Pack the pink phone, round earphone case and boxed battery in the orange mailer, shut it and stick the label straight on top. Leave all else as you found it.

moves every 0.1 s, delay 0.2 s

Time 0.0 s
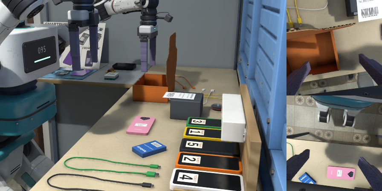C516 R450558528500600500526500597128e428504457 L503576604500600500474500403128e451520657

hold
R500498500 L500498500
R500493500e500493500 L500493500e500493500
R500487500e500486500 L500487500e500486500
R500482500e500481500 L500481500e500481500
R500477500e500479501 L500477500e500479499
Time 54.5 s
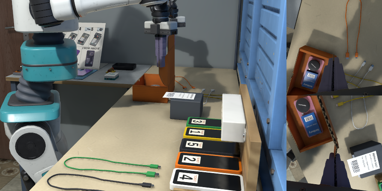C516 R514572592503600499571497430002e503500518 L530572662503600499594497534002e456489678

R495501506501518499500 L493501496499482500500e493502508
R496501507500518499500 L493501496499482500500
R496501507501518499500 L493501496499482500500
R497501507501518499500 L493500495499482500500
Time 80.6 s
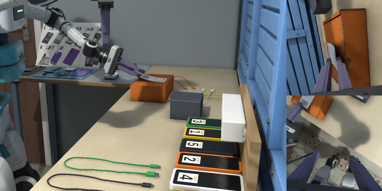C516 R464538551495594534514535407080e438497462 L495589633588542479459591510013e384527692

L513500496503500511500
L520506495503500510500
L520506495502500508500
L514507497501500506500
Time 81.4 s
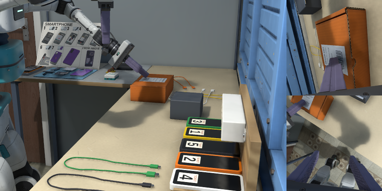C516 R464538551495594534514535407080e438497463 L502593631577561482440579514000e399516685

L501498501
L505491499e506485497
L517490496e515487489
L526496493
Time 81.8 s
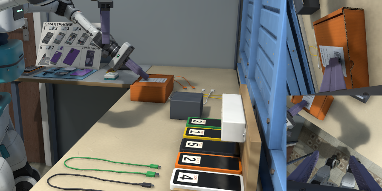C516 R464538551495594534514535407080e438497462 L503593632577561482441579514000e400514685

L520507495
L509513498
L502510500
L500505501
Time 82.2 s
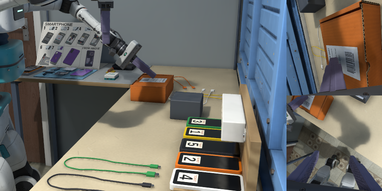C516 R464538551495594534514535407080e438497463 L512593629577561482441579514000e406514679

L501498500
L505491499
L517490496
L526496494
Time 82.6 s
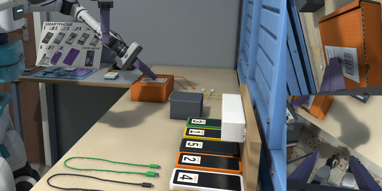C516 R464538551495594534514535407080e438497462 L512592629577561482440579514000e407513679

L521506495
L509513498
L501510500
L499505501
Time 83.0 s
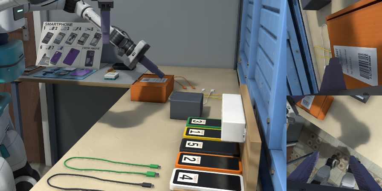C516 R464538551495594534514535407080e438497462 L521593627577561482440579515000e413513673

L499498501
L498487501
L495471502
L489461503500500500540
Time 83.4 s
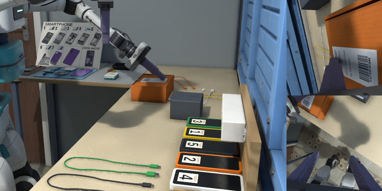C516 R464538551495594534514535407080e438497462 L521592627577561482440579514000e413511673

L478463505500500501540
L468468507500500501540e471479523
L462472509500500500540e464491528
L460474510500500500540e461496528
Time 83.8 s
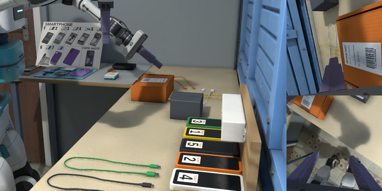C516 R464538551495594534514535407080e438497462 L514576629577561482440579514006e404500680

L459475509500500500540e460496525
L461477508500501500523e460501522
L470483507e469503515
L480488505e480501508
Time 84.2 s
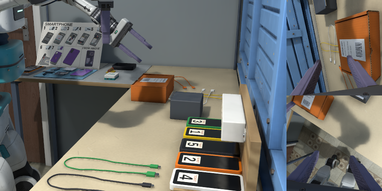C516 R464538551495594534514535407080e438497462 L496565633577561482441579514080e387499691

L490494502e489499504
Le497500501
hold
hold
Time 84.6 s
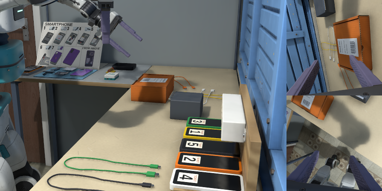C516 R464538551495594534514535407080e438497462 L488560635577561482441579515080e381499694

hold
hold
hold
hold
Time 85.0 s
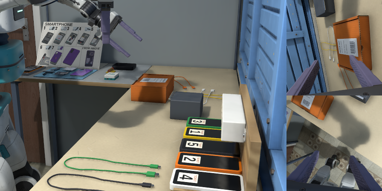C516 R464538551495594534514535407080e438497463 L489560635577561482441579515080e381499694

hold
hold
hold
hold
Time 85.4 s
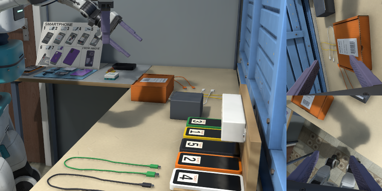C516 R464538551495594534514535407080e438497463 L489560635577561482441579515080e381499694

done
